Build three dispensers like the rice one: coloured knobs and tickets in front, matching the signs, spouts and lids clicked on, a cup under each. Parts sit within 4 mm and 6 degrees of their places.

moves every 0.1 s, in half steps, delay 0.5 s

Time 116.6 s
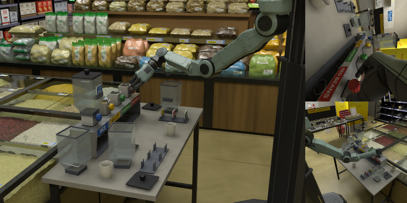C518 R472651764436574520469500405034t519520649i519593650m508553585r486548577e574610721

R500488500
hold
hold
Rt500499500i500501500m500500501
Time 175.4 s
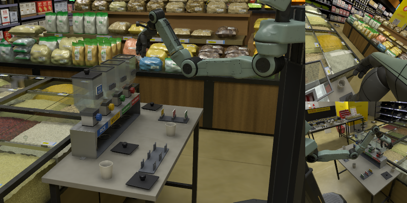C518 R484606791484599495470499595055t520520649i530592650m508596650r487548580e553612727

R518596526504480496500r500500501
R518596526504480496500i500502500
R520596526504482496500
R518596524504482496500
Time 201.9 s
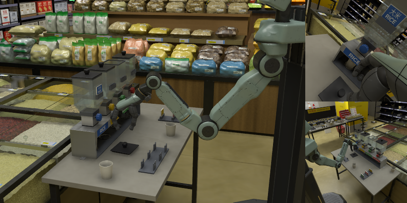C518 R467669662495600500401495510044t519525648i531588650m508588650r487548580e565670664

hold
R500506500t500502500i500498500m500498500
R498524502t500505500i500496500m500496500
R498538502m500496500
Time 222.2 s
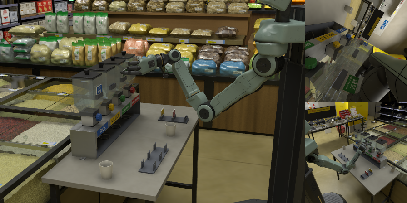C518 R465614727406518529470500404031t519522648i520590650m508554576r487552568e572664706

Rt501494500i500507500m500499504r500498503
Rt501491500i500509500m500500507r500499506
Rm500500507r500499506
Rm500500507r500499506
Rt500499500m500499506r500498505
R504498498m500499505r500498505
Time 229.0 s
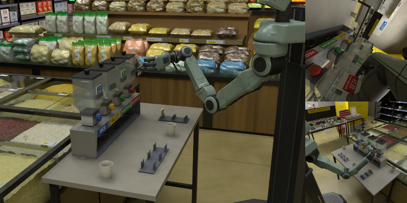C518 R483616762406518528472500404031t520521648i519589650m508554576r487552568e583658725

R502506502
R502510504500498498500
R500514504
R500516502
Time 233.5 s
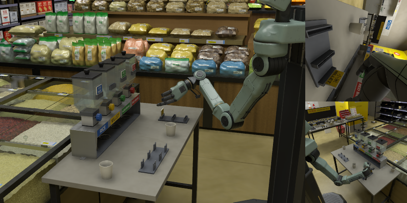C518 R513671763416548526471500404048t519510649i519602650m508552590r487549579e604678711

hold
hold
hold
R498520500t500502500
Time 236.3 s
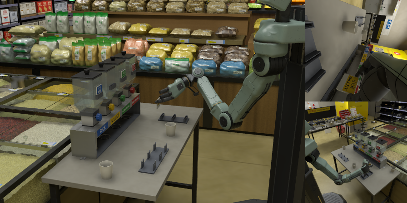C518 R507662755416548526470500405030t520521648i519589650m508552579r487550571e601677710

R445434435502500506500
R445434435500500506500
R443434433500500506500
R443436433502500506500
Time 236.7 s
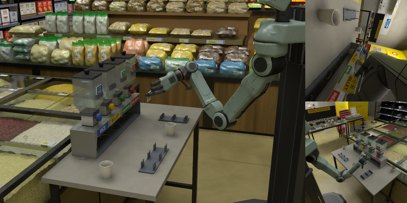C518 R495647741415544527470500405031t520521648i519589650m508553577r487550568e592675707

R445438431502498506500
R445440429502498506500
R443444427502500506500
R441450423502500506500
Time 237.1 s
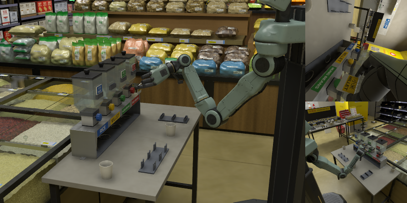C518 R482633726413541527470500405031t520521648i519589650m508554576r486551567e581671705

R443458423502500506500
R447472433502500506500
R455484449
R474494474500500504500
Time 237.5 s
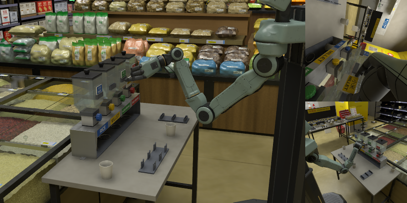C518 R470619711411538528470500405031t520521648i519589650m508554576r486551567e569664701

R492498492
hold
hold
R502506498500498500500
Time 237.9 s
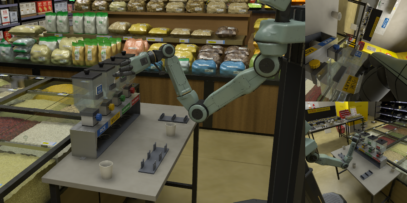C518 R457609695410534528470500405031t520521648i519589650m508554576r486551567e558658692

R504512498
R502516498
R500516498
R500514498500500498500
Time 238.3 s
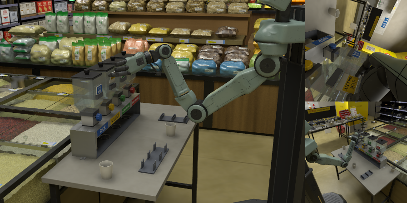C518 R454608691410532529470500405031t520521648i519589650m508554576r486551567e557657689

R500510500
R498508502
R498506502
hold
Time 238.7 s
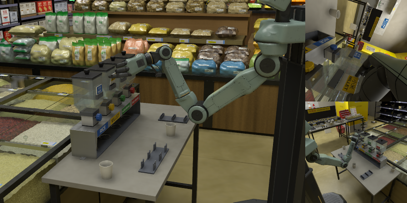C518 R454611691410532528470500404031t520521648i519589650m508554576r486551567e558659689

hold
hold
Rt500506499i501493499
Rt501500500i500499500
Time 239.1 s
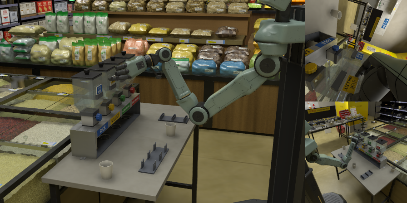C518 R454613691410533528470500404031t520521648i519589650m508554576r486551567e559660689

Rt500499500i500501500
hold
Rt500499500i500501500
Ri500501500
Rt500495500i500505500m500500501r500500501
Rt500491500i500509500m500499506r500498506
Rm500498509r500499506
Rm500498509r501499507
Rt500499500m500500507r501499506
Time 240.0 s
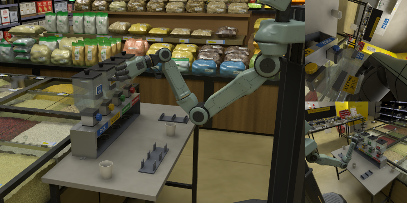C518 R454614691410533528470500404034t520519648i519591650m508554576r486551567e559660689

Rt500501500r500499505
R508498496r500499503
R520492492m500500501
R528490490
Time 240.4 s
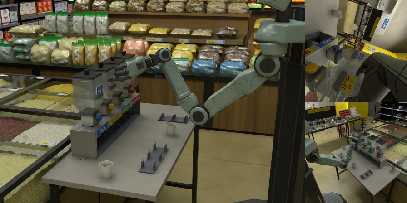C518 R454614691410533528470500404046t520511648i519600650m508552583r486550573e559660689

R530490490500500498500
R524492494
hold
hold
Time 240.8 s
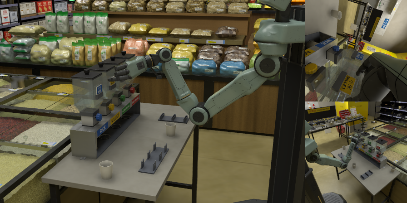C518 R455613691410533528470500404046t520511648i519600650m508553589r486548579e559660689

hold
R500498498
hold
hold
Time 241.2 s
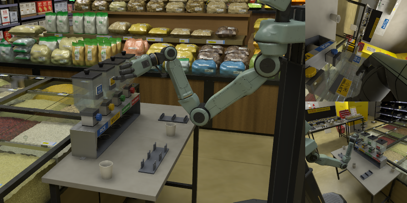C518 R461611689410534528470500405046t520512648i519600650m508552589r487548579e560661688

hold
Rt500499500i501502500m500500501
Rt500494501i503508501m499501514
Rt500486501i506513501m498517541
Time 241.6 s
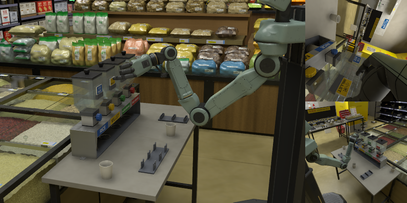C518 R461611689410534528470500404046t520512648i519600650m508552589r487548579e560661688

Rt500480499i507519499m499544554
Rt500483498i508516498m501568541
Rt500489498m502553518
Rm501531502
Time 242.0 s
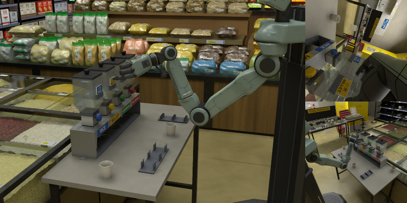C518 R461611689410534528470500404047t520511648i520602650m508552590r487548579e560661688

hold
Ri501501500
Rm500501500
hold
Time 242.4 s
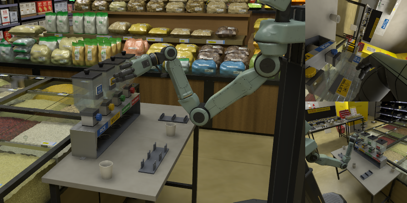C518 R461611689410534528470500404106t520490648i529623649m507608650r487548579e560661688

hold
hold
hold
R500502496500502498500t500502501i500498501m500499500
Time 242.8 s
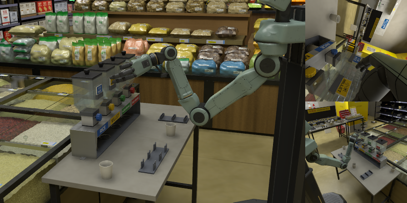C518 R461611689410534528470500404115t520487647i531625649m508626649r487548579e560661688

R502510482494510490500t500509501i500493501m500495500
R502520464486518480500t500513501i500490501m500492500
R503524454482520476500t500513500i500489500m500490500
R503524454482522474500t500511500i500490499m500490500
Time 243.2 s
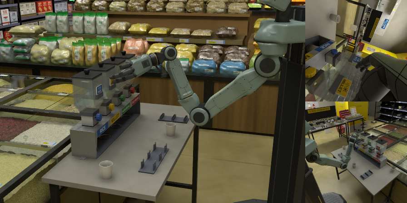C518 R461611689410534528470500404115t520487647i531626649m508626650r487548579e560661688

R502524458482522474500t500506500i500490499m500490500
R502522458482522474500t500506500i500496500m500490500
R502524458480520476500t500505500i500496500m500495500
R500524458478520476500i500497500m500495500
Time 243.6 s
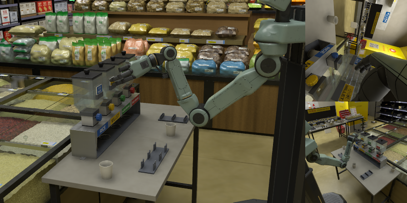C518 R461615684417545533462497408101t520498649i531616650m508620649r487548579e558661685

R498524460478522476500t500504500i500496500m500499500
R498524460478522478500t500501500i500499500m500499500
R498526462478520480500t500499500m500498500
R496526464478520480500
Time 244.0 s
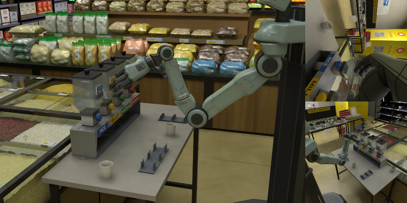C518 R463621675434564538446494416080t520507648i531606650m508607649r487548579e554658676

R494524466476520480500
R494526466474520480500
R492526466474520482500
R492526468474520484500
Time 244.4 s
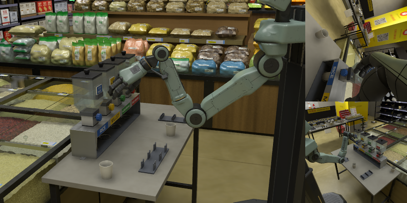C518 R463627666453581535432492427074t520511648i531603650m508604650r487548579e551655669

R492526470474520486500
R492528470472522486500
R492528470470522488500
R494528472470520490500
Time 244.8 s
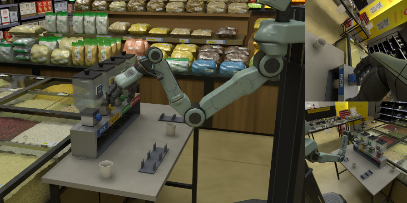C518 R463634657472593525420491441074t520509648i531603650m508603650r487548579e549653665

R494528472472520490500
R496528472470520492500
R496528472470522494500
R496528474470522494500
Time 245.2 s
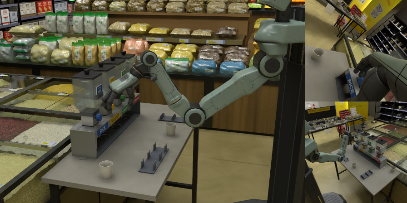C518 R462640650486599509410491457074t520509648i531603650m508603650r487548579e548653663

R498530472470520494500
R498528472468520496500
R500530472468522498500
R500530474470522498500
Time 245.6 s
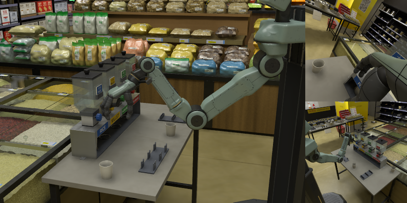C518 R461646643493599488404490473074t520509648i531603650m508603650r487548579e551655663

R500530472470522500500
R500530472468522502500
R502532470468522502500
R502532470470522502500
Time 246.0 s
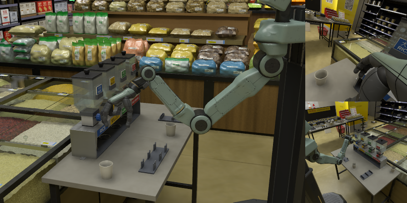C518 R461652635494594466401491492074t520509648i531603650m508603650r487548579e555661663

R504532470470522504500
R504532468470522506500
R504532468470522506500
R502534468470522506500
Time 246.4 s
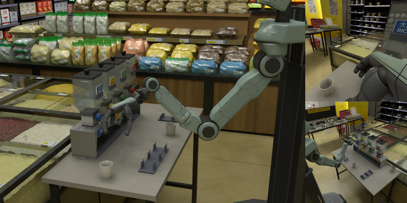C518 R461659629487583446401492511074t520509648i531603650m508603650r487548579e564669662

R502534468470522508500
R504534466470522510500
R504534466470522510500
R504532468472522508500
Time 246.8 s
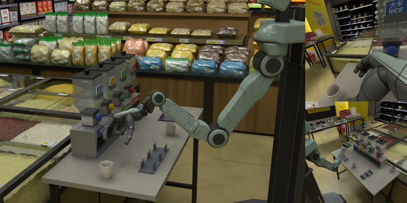C518 R461665621475569432405494529074t520509648i531603650m508603650r487548579e575677660

R502520480484514504500
R502506494494504502500
hold
hold
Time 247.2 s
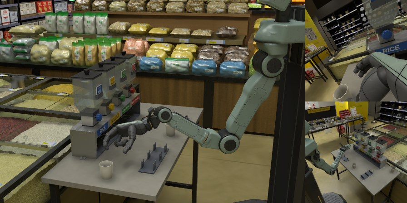C518 R461672613459550424411497546074t520509648i531603650m508603650r487548579e587684657

hold
hold
R484520478t500504500i500495500m500497500
R468540458t500506500i500494500m500495500
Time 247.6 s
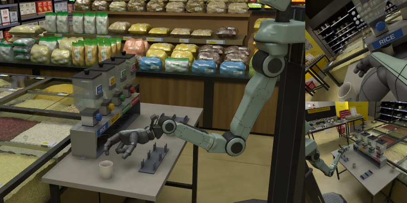C518 R461675610452541422415500553074t520509648i531603650m508603650r487548579e594686656

R467546452502502500500i500494500
R472542458t500505500i500495500m501495500
R482534468t500504500i500495500m501495500
R486524480t500504500i500495500m500495500
R492512490t500504500i500495500m500495500
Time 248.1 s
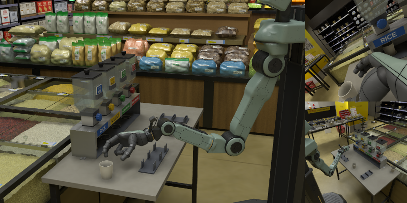C518 R459677607452541422415500553070t520511648i531600650m508601650r487548579e593686655

R498504496t500504500i500496500m500495500
Rt500504500i500496500m500495500
Rt499504500i500496500m500495500
Rt500499500i500501500m500495500
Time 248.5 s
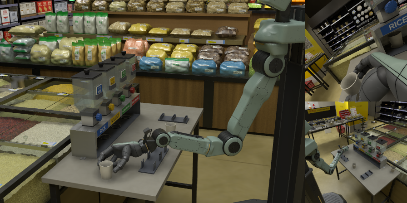C518 R453686599451541423415500553057t520517648i531593650m508594650r487548579e589684652

Rt499500500i500501500m499500500
Rt500506500i500498500m500499500r500500499
Rt501512499i499495500m500497499r500500497
Rt501514498i499494499m500495498r500500496
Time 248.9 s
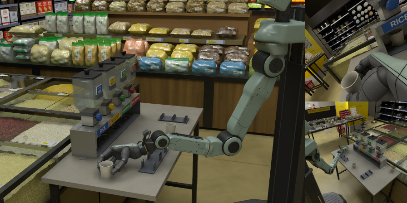C518 R453687598451541423415500553048t520521649i531588650m508588650r487548579e588683651

R500496500t501512498m500494498
R502474502500506500500t501513498i500492499m500492498r500500497
R504454510500514500500r500500497
R510456532500524500500r500500497
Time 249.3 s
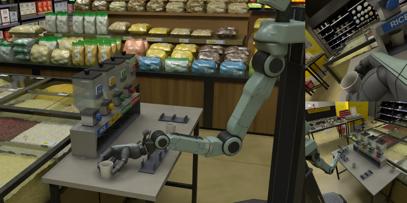C518 R453687598451541423415500553046t520522649i531588650m508587650r487548579e588683651

R513470558500534500500r500501497
R515486580500538500500
R517494594500538500500r500501497
R519496598500538500500
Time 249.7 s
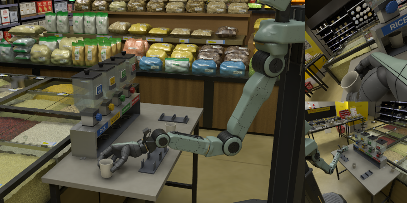C518 R453683598449541425417500556044t520523649i531587650m508586649r487548574e588684651

R517492596500538502500
R515490592500538502500m499494499r500502498
R515490590500538500500
R515492590500540500500
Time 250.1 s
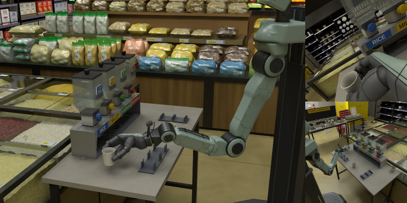C518 R455678613432541440434500575044t520523649i531587650m508586650r487549571e592685651

R515492590500540500500
R513496588500540500500
R513500588500538498500
R513506590500538498500
